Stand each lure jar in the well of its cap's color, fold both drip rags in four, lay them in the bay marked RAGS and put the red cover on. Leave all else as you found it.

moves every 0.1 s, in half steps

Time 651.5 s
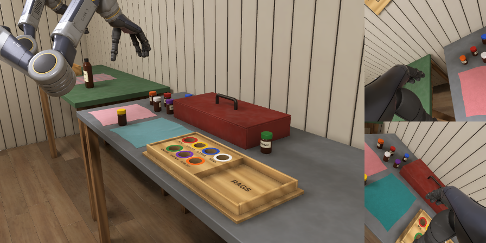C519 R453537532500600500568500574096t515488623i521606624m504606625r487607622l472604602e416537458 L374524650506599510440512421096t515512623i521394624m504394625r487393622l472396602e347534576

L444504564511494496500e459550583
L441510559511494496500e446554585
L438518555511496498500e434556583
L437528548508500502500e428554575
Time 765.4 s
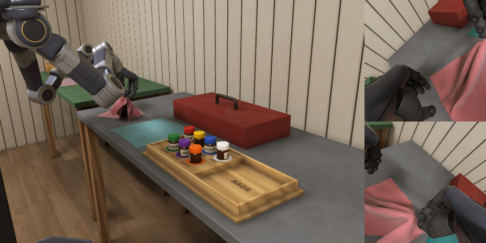C519 R434591621496600507576499565000t516537625i521550626m504550625r487547622l473549609e433566527 L411598660503600493404501470039t515482625i522427627m504429625r487425623l471426610e342584607

L502532472i499488498m500487500l502489499
L503530476r500497499l502494499
L502528480
L501524484
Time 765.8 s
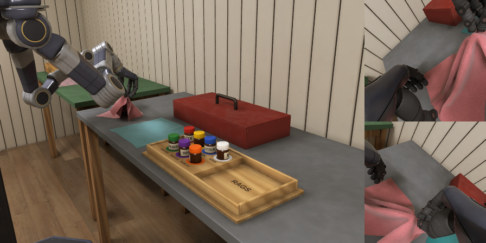C519 R434591621496600507576499565000t516537625i521550626m504550625r487547622l473549609e433566527 L411605655503600493405501470053t515487625i521420625m504420626r487420621l473417609e339586601

L501520486
L500518490
L500518490
L502516490
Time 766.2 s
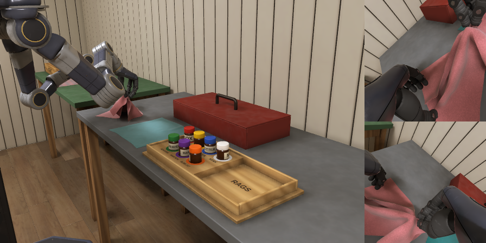C519 R434591621496600507576499565000t516537625i521550626m504550625r487547622l473549609e433566527 L412610653504600493404501470053t515487625i521419625m504420626r487420621l473417609e337586598

L502514492
hold
L500502498
L500506498
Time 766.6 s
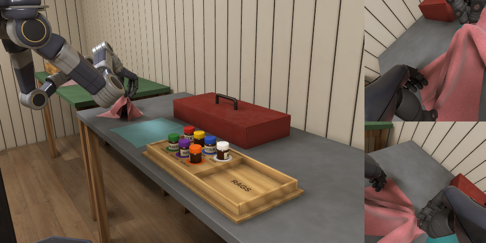C519 R434591621496600507576499565000t516537625i521550626m504550625r487547622l473549609e433566527 L412611653504600493405501470053t515487625i521419625m504420626r487420621l473417609e337587597

L499512496
L499516496
L500514498
L500508498
